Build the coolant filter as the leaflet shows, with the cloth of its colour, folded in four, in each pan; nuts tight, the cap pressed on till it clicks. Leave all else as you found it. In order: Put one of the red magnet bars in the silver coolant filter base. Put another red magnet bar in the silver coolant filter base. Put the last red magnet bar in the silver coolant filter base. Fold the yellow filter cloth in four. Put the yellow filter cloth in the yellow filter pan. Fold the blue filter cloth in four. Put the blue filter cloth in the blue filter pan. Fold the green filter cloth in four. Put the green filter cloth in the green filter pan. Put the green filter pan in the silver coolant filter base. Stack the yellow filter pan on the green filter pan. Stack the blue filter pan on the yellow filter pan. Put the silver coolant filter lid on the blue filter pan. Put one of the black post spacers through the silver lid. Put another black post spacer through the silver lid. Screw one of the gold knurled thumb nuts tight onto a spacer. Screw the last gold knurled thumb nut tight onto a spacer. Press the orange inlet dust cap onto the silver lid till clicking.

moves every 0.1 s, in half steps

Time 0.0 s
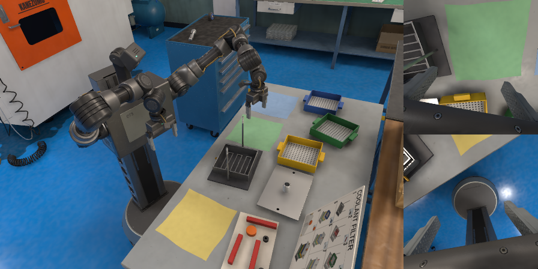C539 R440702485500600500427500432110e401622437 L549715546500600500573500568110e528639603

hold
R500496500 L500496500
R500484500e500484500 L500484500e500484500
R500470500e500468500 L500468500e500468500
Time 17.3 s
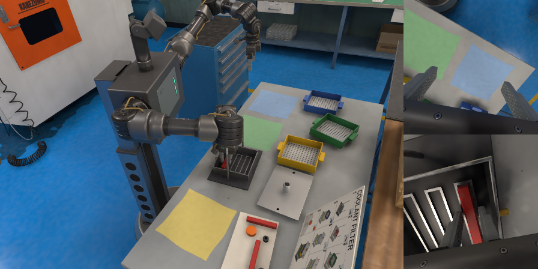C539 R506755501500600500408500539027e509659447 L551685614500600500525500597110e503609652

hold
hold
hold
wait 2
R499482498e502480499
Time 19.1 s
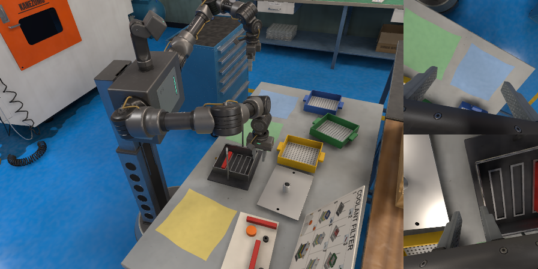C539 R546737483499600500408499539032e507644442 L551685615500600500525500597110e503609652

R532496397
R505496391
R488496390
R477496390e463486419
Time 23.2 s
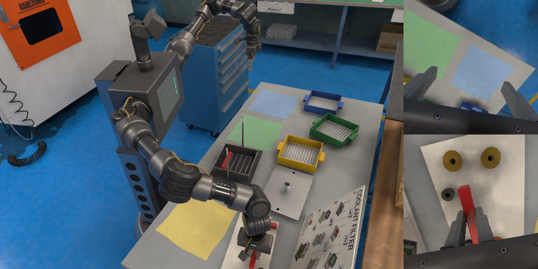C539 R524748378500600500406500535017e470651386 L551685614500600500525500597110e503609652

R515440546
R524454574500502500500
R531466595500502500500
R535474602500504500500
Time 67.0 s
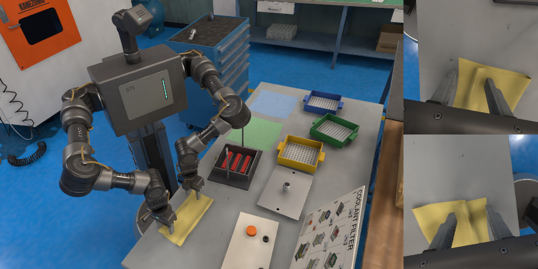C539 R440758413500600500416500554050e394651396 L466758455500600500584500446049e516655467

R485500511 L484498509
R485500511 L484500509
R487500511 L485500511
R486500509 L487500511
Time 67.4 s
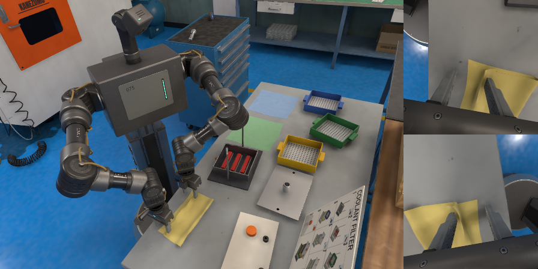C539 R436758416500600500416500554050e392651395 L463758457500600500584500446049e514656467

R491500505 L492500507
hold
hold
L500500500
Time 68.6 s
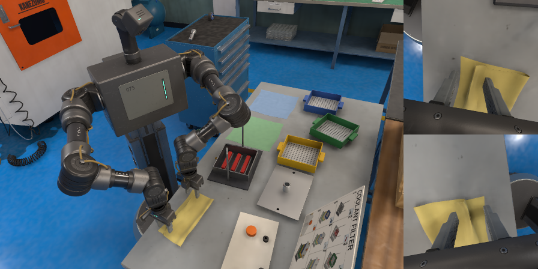C539 R440756413500600500416500554044e394650396 L467756454500600500584500446044e516653467

R516502491 L516502491
R511504494 L511504494
R504506499 L503506497
R500508500 L500508500
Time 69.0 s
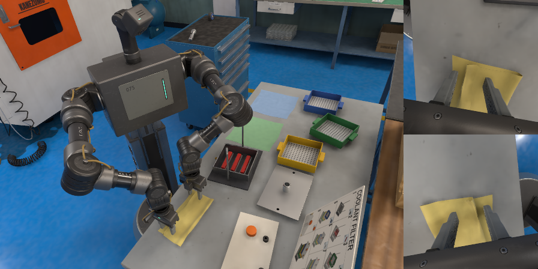C539 R442757412500600500416500554044e396650396 L469757453500600500584500446044e518653468

R500508500 L500508500
R500508500 L500508500
R500508500 L500508500
hold
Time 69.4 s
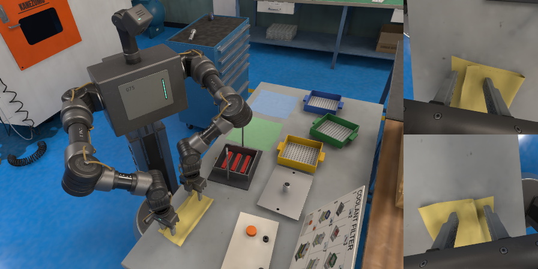C539 R442758412500600500416500554044e396652396 L469758453500600500584500446044e517655468

hold
hold
hold
R500498500500500500496 L500498500500500500496
hold
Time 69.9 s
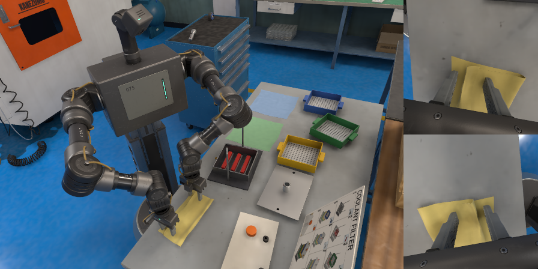C539 R442758412500600500416500554043e396652396 L469758453500600500584500446041e517655468

R500498500500500500492 L500498500500500500492
hold
R500498500500500500496 L501498502500500500496
hold
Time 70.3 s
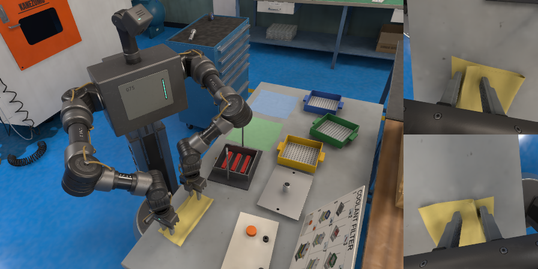C539 R442758412500600500416500554032e396652396 L469758453500600500584500446032e517655468

L500500500
R501500502500500500497 L500500500500500500497
hold
R500500500500500500496 L500500500500500500496
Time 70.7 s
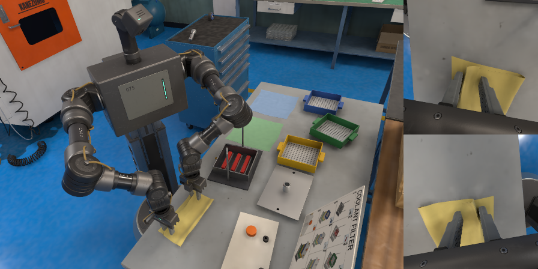C539 R442758412500600500416500554025e396652396 L469758453500600500584500446025e517655468

R500500500
R498500501500500500496 L500500500500500500496
hold
R500500500
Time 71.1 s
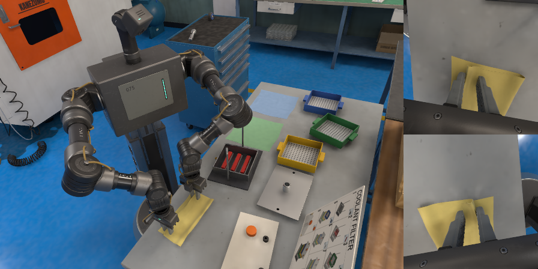C539 R442758412500600500416500554021e396652396 L469758453500600500584500446021e517655468

R500500500500500500496 L500500500500500500496
hold
hold
hold
R500500500500500500496 L500500500500500500496
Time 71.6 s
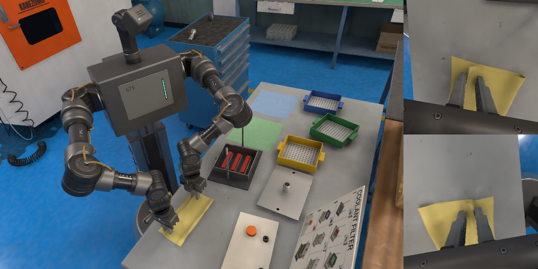C539 R442758412500600500416500554013e396652396 L469758453500600500584500446013e517655468

hold
hold
hold
R500500500500500500487 L498500501500500500494
L498500501500500500494
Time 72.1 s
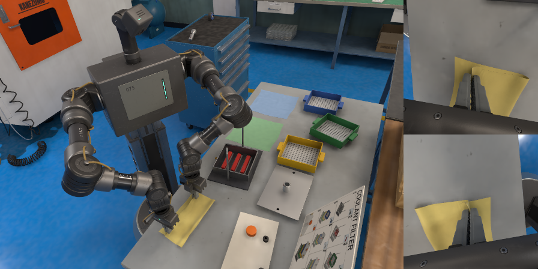C539 R442758412500600500416500554002e396652396 L469758453500600500584500446004e517655468

L500498500500500500495
hold
hold
hold
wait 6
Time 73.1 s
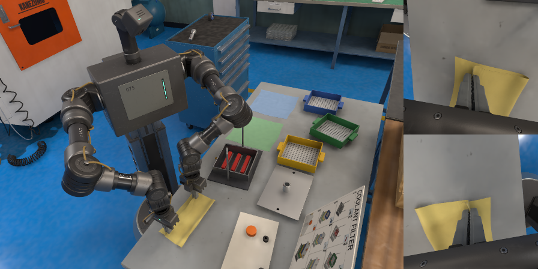C539 R442758412500600500416500554001e396652396 L469758453500600500584500446002e517655468

R502488499 L502490499
R506478498 L506480498
R508472498 L508474498
R508474498 L506474498
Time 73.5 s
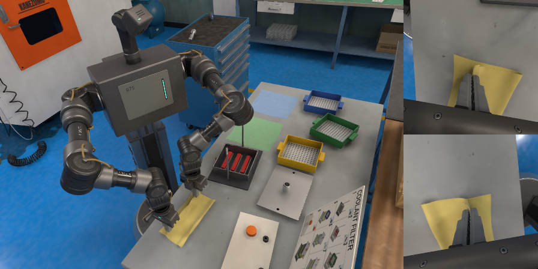C539 R443755411500600500416500554001e396649396 L470755453500600500584500446002e519652468

R507474496 L505474496
R505478496 L505476496
R501486497 L504486499
hold
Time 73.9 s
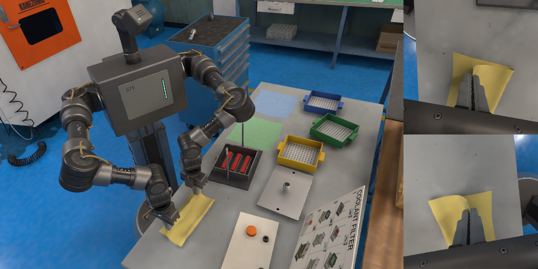C539 R444750410500600500416500554001e396646396 L471750452500600500584500446002e520649469

hold
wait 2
R506488498 L505486496
R513474494 L510474493
R520462489 L518464490
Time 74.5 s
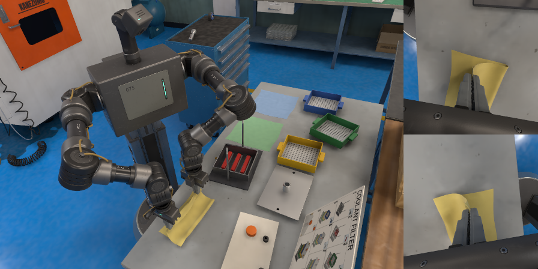C539 R446747410500600500416500554001e396644396 L472747451500600500584500446002e521646469

R523460486 L524462488e515458508
R531462479e522468510 L534462481e518458511
R536468476 L538468475
R543474471 L543474471
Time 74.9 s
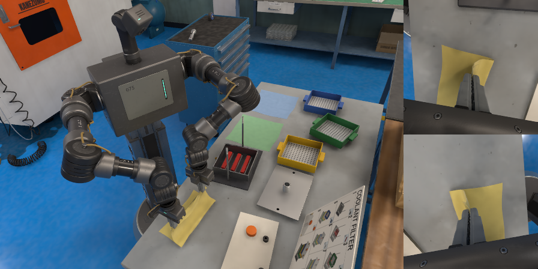C539 R452740405500600500416500554001e400638398 L479740447500600500584501446002e525639471

R545482471 L545480471
R547486470 L545488471
R545492471 L547494470497500499500
R547502470 L547502470
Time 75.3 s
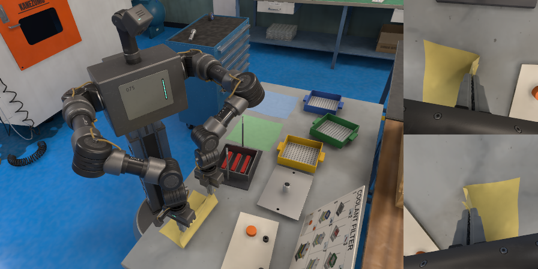C539 R462737399500600500416500554001e407637401 L489737441500600500584500446002e529637474

R545512471 L545512471
R543520471 L543520471
R541526472 L541526472
R538528475 L538528475
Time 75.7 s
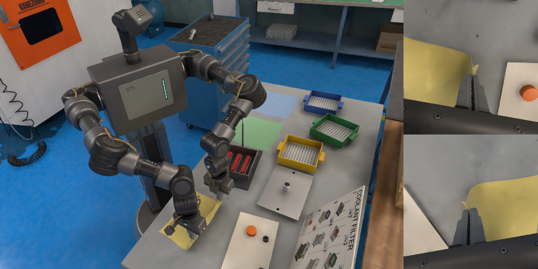C539 R471742393500600500416500554001e417642406 L498742435500600500584500446002e531639475

R533528479 L533528479
R529526480 L529526480e497512497
R525528481 L526526483
R524528484 L522526484
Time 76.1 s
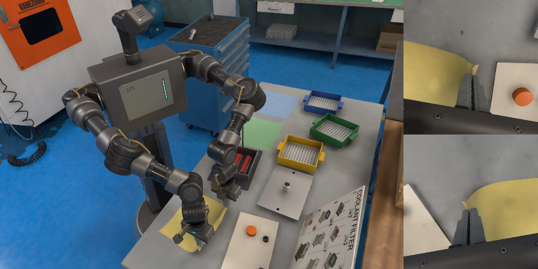C539 R477747389500600500416500554001e425649412 L504747431500600500584500446002e530643475

R523530486 L521530487
R521532487 L521532487
R519532488 L519530488
R515528489 L516528491
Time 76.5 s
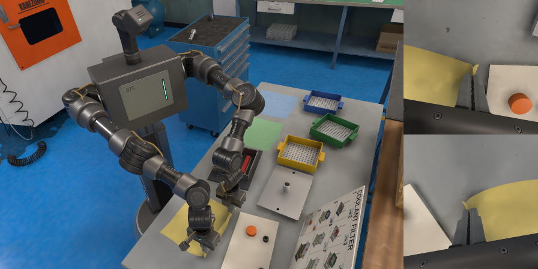C539 R481754386500600500416500554001e433658421 L508754428500600500584500446002e529648474

R512522492 L512522492
R507512496 L507512496
hold
hold
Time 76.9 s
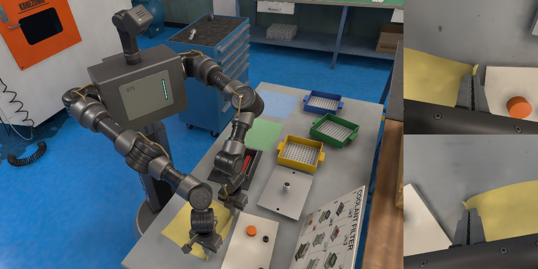C539 R483756386500600500416500554001e436664426 L510756427500600500584500446002e529650474

L498500501
hold
hold
R500498500500500500516 L500498500500500500516
R500496500500500500528 L500496500500500500528
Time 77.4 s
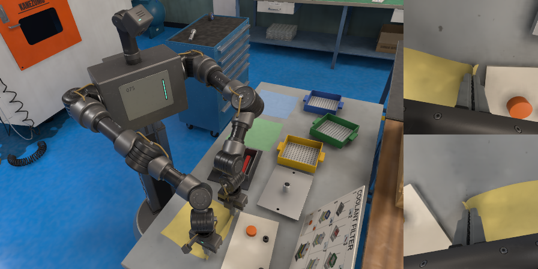C539 R483756386500600500416500554006e436664425 L510756427500600500584500446002e529650474

R500494500 L500494500
R498492501500500500525 L498492501500500500536
R496484501 L496482501
R491474505 L493472504500500500538
